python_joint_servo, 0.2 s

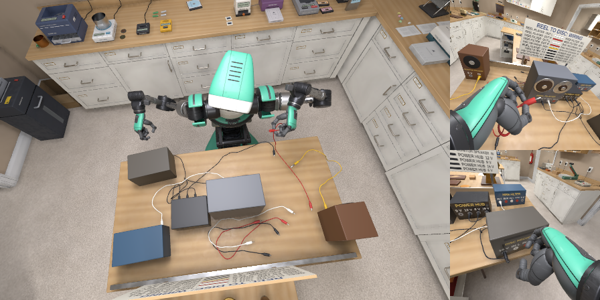R joints 144 136 -60 128 108 -101 40, 251 -462 155, 28 40 -87, 82 -57 0, 14, tips 17 27 106, 18 67 108, 6 43 74, -10 40 66, -21 39 60. L joints 134 80 -53 127 111 -79 91, 400 159 300, 15 -75 -64, -98 -21 2, 0, tips 18 -36 106, 19 -57 109, 7 -45 62, -10 -43 56, -22 -42 51. Torso joints 100. Base. Camera 845 -70 1110, -43 0 -90, 11 99 -5
right.servo_j([2.516, 2.378, -1.056, 2.240, 1.892, -1.771, 0.701])
right.gripper.move(0.014)
right.move_thumb(0.017, 0.027, 0.106)
right.move_index(0.018, 0.067, 0.108)
right.move_middle(0.006, 0.043, 0.074)
right.move_ring(-0.010, 0.040, 0.066)
right.move_little(-0.021, 0.039, 0.060)
left.servo_j([2.340, 1.389, -0.923, 2.216, 1.935, -1.383, 1.583])
left.gripper.move(0.000)
left.move_thumb(0.018, -0.036, 0.106)
left.move_index(0.019, -0.057, 0.109)
left.move_middle(0.007, -0.045, 0.062)
left.move_ring(-0.010, -0.043, 0.056)
left.move_little(-0.022, -0.042, 0.051)
torso.move(0.100)
base.move(0.000, 0.000, 0.000)

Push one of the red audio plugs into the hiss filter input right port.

right.move_thumb(0.017, 0.026, 0.106)
right.move_index(0.017, 0.068, 0.108)
right.move_middle(0.007, 0.043, 0.073)
right.move_little(-0.021, 0.039, 0.059)
left.servo_j([2.397, 1.412, -0.857, 2.149, 1.986, -1.480, 1.606])
left.move_thumb(0.021, -0.059, 0.090)
left.move_index(0.023, -0.035, 0.091)
left.move_middle(0.007, -0.044, 0.063)
left.move_little(-0.021, -0.042, 0.051)
